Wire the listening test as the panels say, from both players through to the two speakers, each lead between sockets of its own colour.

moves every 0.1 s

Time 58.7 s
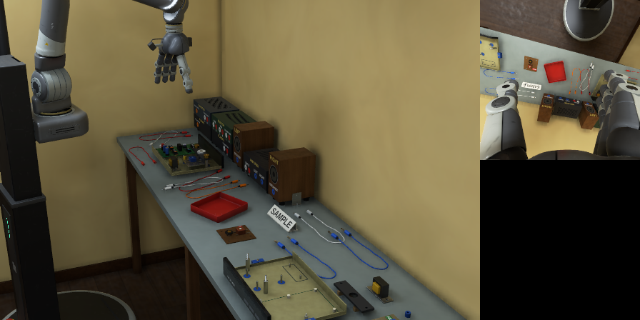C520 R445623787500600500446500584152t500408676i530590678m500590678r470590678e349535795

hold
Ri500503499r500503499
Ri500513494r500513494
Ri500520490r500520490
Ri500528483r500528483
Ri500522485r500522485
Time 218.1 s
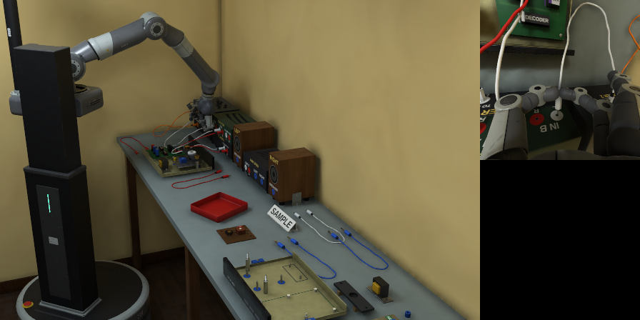C520 R458728979487595528460469587000t500487658i530596675m500508661r470596676e409594917

R504495500503501495500i500505498r500504498
R504493500503501494500i500504498r500505498
R504493499503501493500i500504498r500504498
R504494501503501493500r500504498
R505496502503501493500i500503498
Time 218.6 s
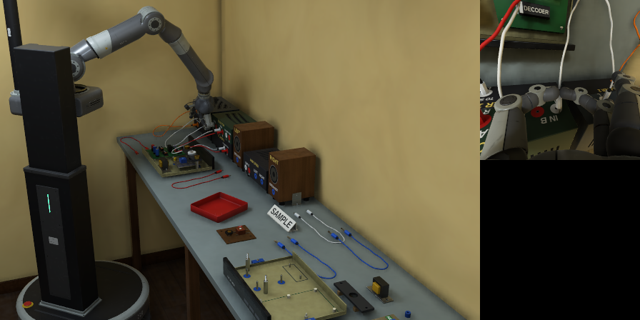C520 R459726979498594533458469586000t500487658i530602673m500509661r470602673e408588914

R506498501503501494500r500502499
R506498501i500502499r500502499
R505499502
R505499503
R505499503
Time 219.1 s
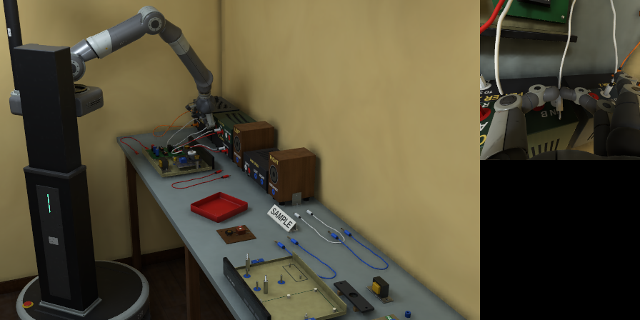C520 R462725980502594535458469585000t500487658i530604672m500509661r470604672e408588913

R505499502
R505499502
R507499503
R508499503
R510498503
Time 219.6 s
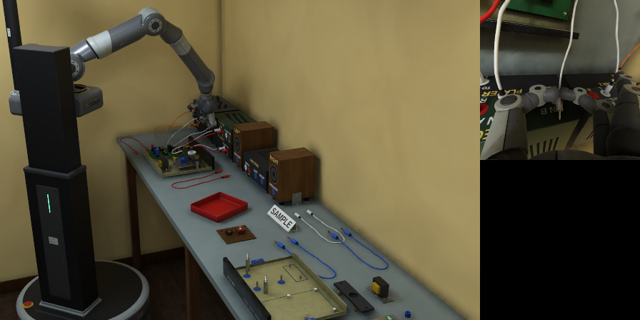C520 R463725981501594535455469584000t500488658i530604672m500507660r470604672e409589913

R511498503i500501499m500496498r500501499
R512498504
R513498505
hold
R511497504
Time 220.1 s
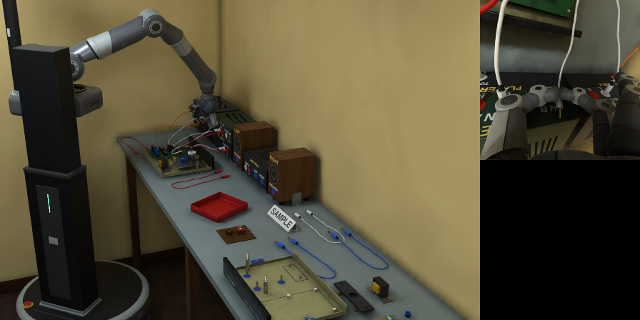C520 R464725981501594535451470582000t500488657i530605671m500506659r470604671e410591913

hold
hold
R508497503t500503499i500501500m500496498r500502499
R506497503t500505498i500499501m500492496r500500501
R502497502t500507497i500496503m500489494r500497502
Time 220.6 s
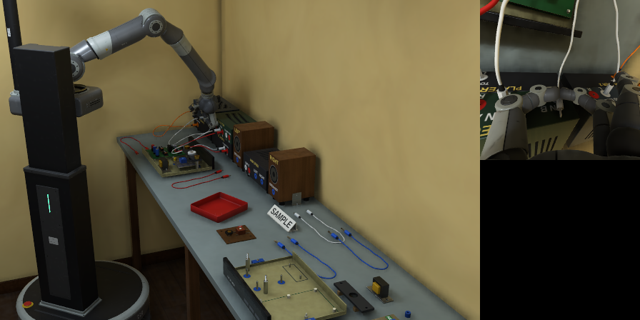C520 R464725981501594535452470582000t500489657i530605671m500507660r470604672e410590913

R498497500i500493504m500489493r500494503
R493498499r500496502
R489500497499506503500i500496502r500495502
R489503496497506508500i500497501r500495502
R491505498495507513500i500497501r500496502
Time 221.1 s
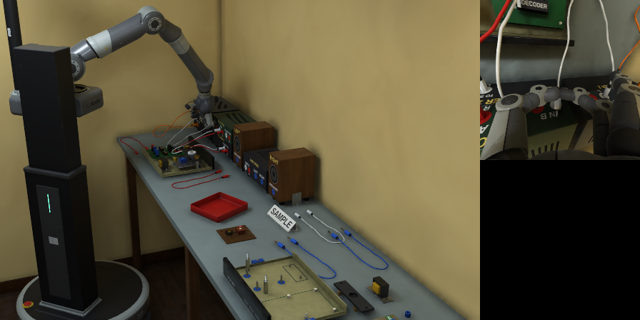C520 R459725980497595532461469587000t500489657i530598675m500507660r470597675e408588914

R495504500495505512500i500497501r500497501e499513516
R497503500497503508500i500497501
R498501500498502504500t500505497i500494502m500491495r500495502
Rt500500499i500492503m500498498r500493503
Ri500503499m500499499r500503499
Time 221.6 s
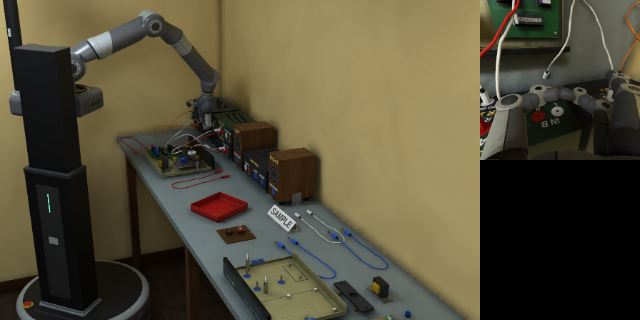C520 R458726980488595528469469590000t500488657i530590678m500507660r470591678e408592919

Rt500499500i500511495r500511495
Ri500515493r500515493
Ri500512494r500512494
Ri500508496r500508495
R498500499i500505497r500505497
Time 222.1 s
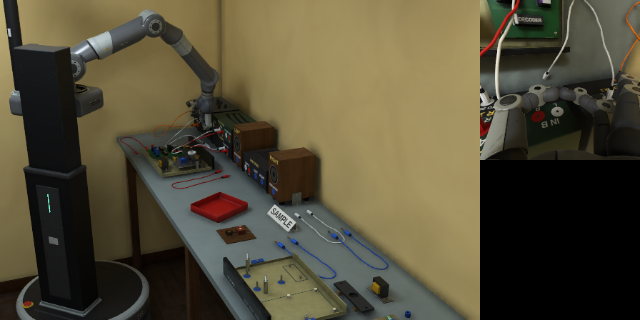C520 R458726980488595528469469590000t500487657i530608670m500508660r470607670e408592919

R495501497t500501499
R492506497495503497500r500502499
R490511497489506494500i500501499
R489515500486507493500
R493517500486507494500
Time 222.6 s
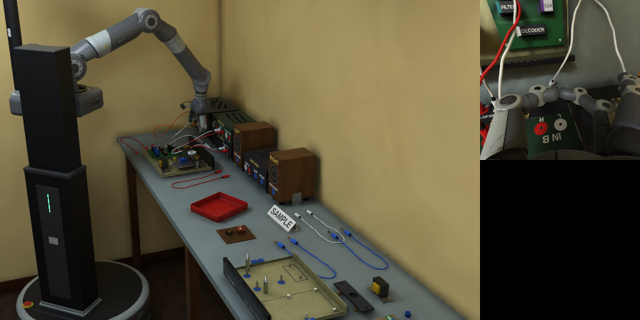C520 R453732978498599514475486596000t500487657i530610668m500508660r470610668e401590928

R497518499489506495500
R499518500493504496500i500501500
R499515500496501498500t500499500i500503498m500500499r500503498
R499510500t500495500i500509494m500506500r500509493
R499505500t500492500i500513490m500510500r500513490
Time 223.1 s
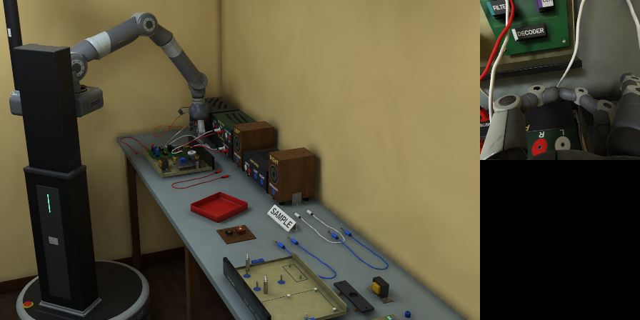C520 R453740978502600504479496598002t500485657i530616664m500510660r470615665e396596939

Rt500493501i500512491m500510501r500512491
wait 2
Rm500501500
Rt500501500m500499500
Rt500501500i500502498
R501502500
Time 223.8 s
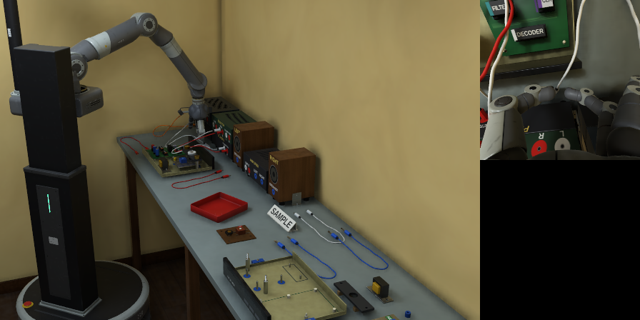C520 R453740978502600505479496598015t500480658i530623658m500518660r470625657e396596939

R501505501500501500500
R500510500
R500514500t500502500i500502498m500497500
R500514499t500505500m500495500
R500509500500500499500m500495500
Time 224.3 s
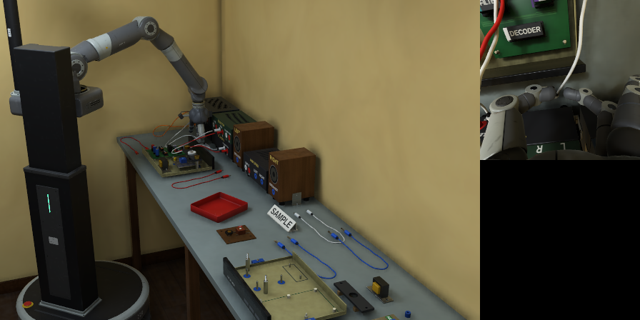C520 R453745978502600504480496598010t500482658i530622659m500515660r470625657e397601940

R500504500t500504500m500495500
Rt500504500m500495500
Rt500504500m500495500
R500500500t500504500m500494500
R500499501t500505499m500494499
